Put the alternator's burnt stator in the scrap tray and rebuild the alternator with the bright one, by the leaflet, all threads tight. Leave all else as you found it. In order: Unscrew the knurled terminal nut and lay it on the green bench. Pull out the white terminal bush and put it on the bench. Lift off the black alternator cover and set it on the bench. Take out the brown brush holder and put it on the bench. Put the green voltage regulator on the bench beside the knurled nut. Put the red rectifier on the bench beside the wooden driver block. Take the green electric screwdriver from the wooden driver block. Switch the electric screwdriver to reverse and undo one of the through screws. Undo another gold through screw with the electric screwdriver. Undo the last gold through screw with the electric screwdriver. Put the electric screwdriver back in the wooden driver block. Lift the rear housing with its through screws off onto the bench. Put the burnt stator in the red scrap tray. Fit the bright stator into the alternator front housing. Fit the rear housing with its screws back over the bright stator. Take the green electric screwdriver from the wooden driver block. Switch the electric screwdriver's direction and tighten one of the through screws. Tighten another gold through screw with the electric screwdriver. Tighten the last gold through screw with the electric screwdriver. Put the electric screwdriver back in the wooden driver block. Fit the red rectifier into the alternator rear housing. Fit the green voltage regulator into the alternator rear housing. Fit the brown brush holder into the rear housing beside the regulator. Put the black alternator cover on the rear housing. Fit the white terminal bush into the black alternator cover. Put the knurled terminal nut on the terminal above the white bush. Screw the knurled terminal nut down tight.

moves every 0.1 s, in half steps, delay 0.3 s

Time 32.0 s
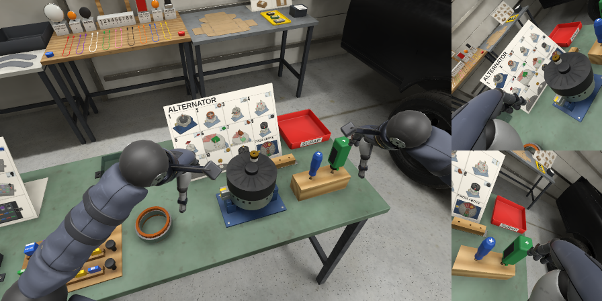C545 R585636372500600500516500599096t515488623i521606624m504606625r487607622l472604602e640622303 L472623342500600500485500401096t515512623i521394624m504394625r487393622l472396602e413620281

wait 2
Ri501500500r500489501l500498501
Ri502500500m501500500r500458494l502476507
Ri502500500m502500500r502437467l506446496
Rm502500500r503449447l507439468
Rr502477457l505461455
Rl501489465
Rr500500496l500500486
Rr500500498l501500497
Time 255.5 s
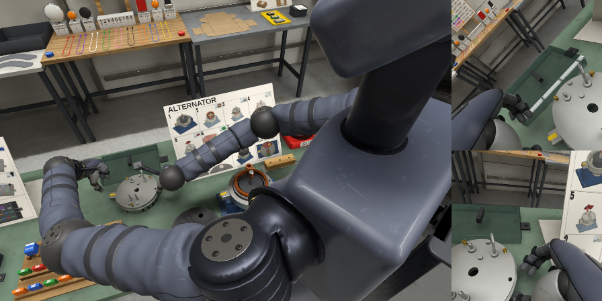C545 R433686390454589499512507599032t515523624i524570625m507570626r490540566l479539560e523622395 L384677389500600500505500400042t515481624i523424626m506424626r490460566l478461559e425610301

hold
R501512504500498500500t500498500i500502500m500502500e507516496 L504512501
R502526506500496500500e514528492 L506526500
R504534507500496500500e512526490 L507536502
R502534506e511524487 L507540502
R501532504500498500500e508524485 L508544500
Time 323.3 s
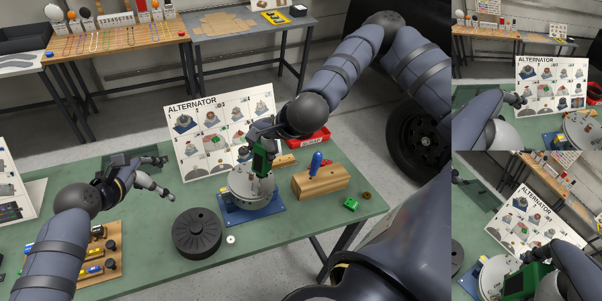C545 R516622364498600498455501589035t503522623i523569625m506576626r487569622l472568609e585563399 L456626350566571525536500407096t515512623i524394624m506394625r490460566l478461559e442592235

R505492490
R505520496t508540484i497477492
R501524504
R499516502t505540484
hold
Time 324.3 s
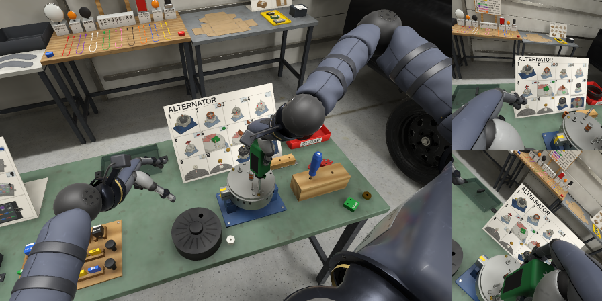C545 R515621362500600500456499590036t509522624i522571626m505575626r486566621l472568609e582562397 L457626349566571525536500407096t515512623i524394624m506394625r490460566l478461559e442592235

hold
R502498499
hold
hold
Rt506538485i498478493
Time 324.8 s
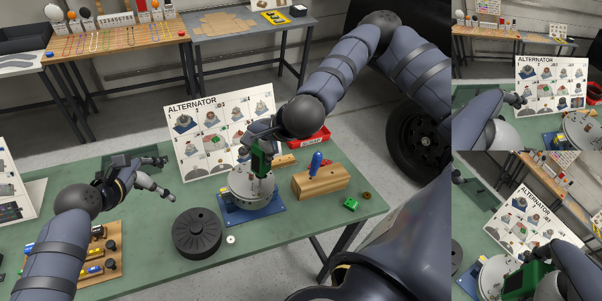C545 R515621362500600500456500590035t505523623i522570625m505576626r486567622l472568609e582562398 L457626349566571525536500407096t515512623i524394624m506394625r490460566l478461559e442592235

R500500500
hold
hold
hold
hold
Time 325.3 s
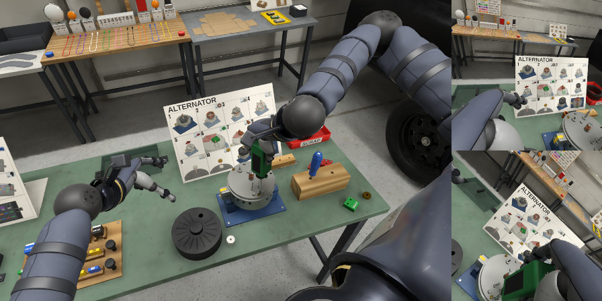C545 R515621363500600500456500590035t504523623i522570625m506576626r486568622l472568609e582563398 L457626349566571525536500407096t515512623i524394624m506394625r490460566l478461559e442592235

hold
hold
R501500498
hold
hold
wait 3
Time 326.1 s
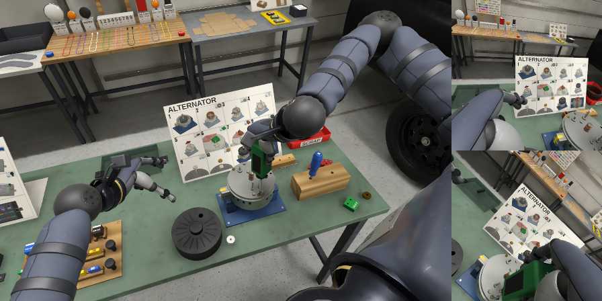C545 R515621362500600501456499590035t503523623i522569625m506576626r486568622l472568609e582563398 L457626349566571525536500407096t515512623i524394624m506394625r490460566l478461559e442592235

R500500500
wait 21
R502488499
R502474499
R500466500e505476494
R500468500
R500480500
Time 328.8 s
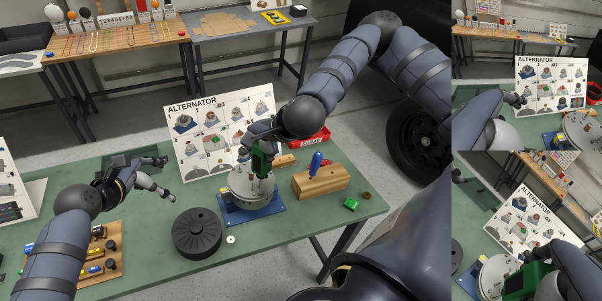C545 R515620362500600500456500590035t503523623i522569625m506576626r486568622l472568609e582561397 L457626349566571525536500407096t515512623i524394624m506394625r490460566l478461559e442592235

R500492500
hold
hold
hold
hold
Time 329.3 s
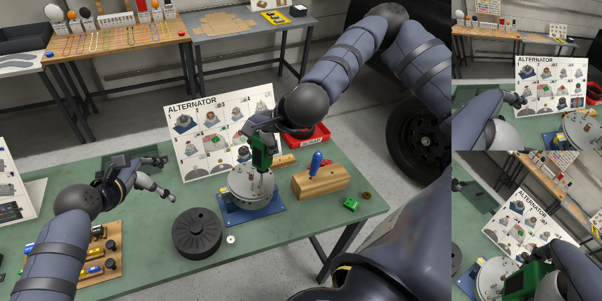C545 R515615362500600500456500590035t503523623i522569625m506576626r486568622l472568609e583559397 L457626349566571525536500407096t515512623i524394624m506394625r490460566l478461559e442592235

R501506498501500502500
R502514499501500504500
R502518499
R502518499502500501500
R500516500502500501500
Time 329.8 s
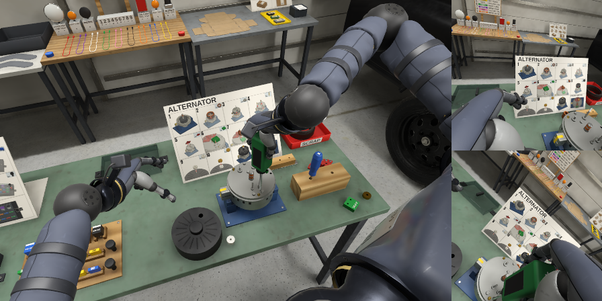C545 R515617362498600501456499590035t503523623i522569625m506576626r486568622l472568609e583560397 L457626349566571525536500407096t515512623i524394624m506394625r490460566l478461559e442592235

R500514500
R502514499
R502514499
R500514500
R502518499t510538486i498480493
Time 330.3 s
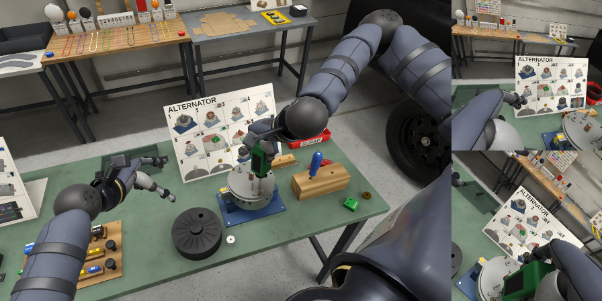C545 R515622362497600502456497590035t503523623i522569625m506576626r486568622l472568609e582562398 L457626349566571525536500407096t515512623i524394624m506394625r490460566l478461559e442592235

R502518499
hold
Rt520538488i499485495r502493498
R503516503t525538488i499488496
Rt528538489r501492498
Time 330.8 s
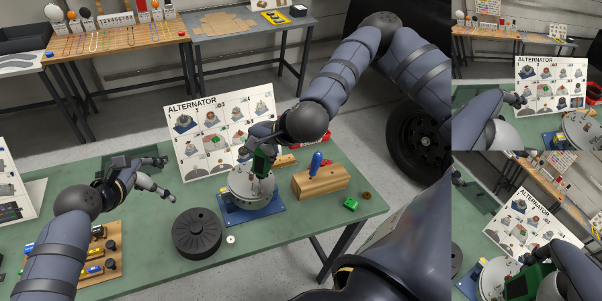C545 R515622362496600503455496589031t492523620i522564624m507575625r486571622l472568609e582563398 L457626349566571525536500407096t515512623i524394624m506394625r490460566l478461559e442592235

Rt522539487i498484495r501495499
Rt516539487i497481494
Rt511539486i497479493
hold
Rt515539486i498480494r502495499
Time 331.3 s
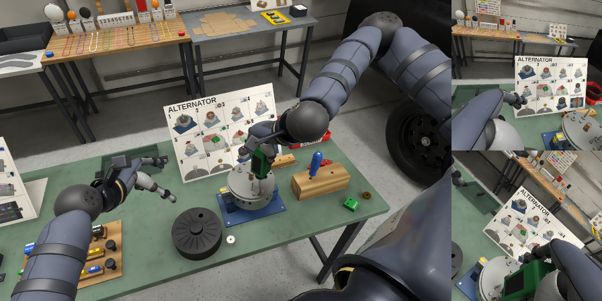C545 R515622362496600502455496589035t504522622i523569625m506576626r486568621l472568609e582563398 L457625349566571525536500407096t515512623i524394624m506394625r490460566l478461559e442592235

hold
hold
hold
R501518504499508498500
R501518504499516498500e484502494
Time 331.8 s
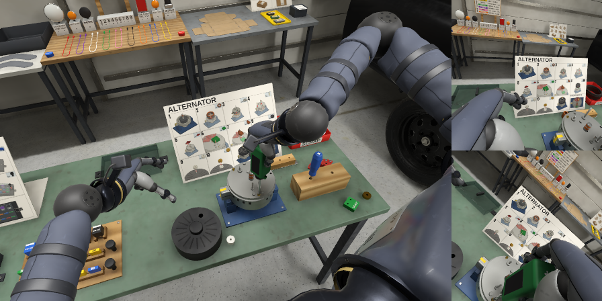C545 R515622362497600502456496590035t507522623i523570625m506575626r487566621l472568609e582563398 L457625349566571525536500407096t515512623i524394624m506394625r490460566l478461559e442592235

R501518504498520499500e480496489
R503518503498520499500e485492492
R503518503499518498500e482492489
R501518504499518498500e482490489
hold
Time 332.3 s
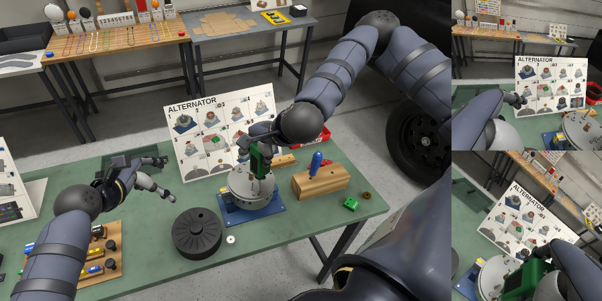C545 R515622362496600502468497595035t508522623i523570625m506575626r487566621l472568609e579561396 L457625349566571525536500407096t515512623i524394624m506394625r490460566l478461559e442592235

hold
R503518503499502498500
hold
hold
R502518501
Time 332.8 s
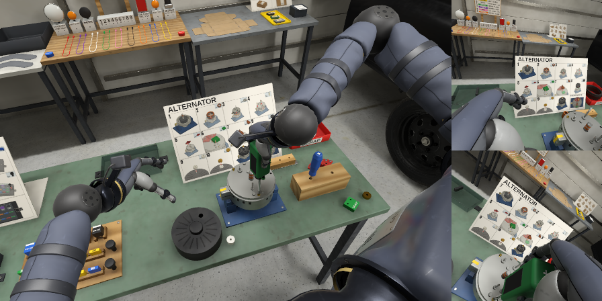C545 R515622363497600503475496597035t508522623i523570625m506575626r487566621l472568609e577559394 L457625349566571525536500407096t515512623i524394624m506394625r490460566l478461559e442592235

hold
hold
Ri498478493r501496499
hold
hold
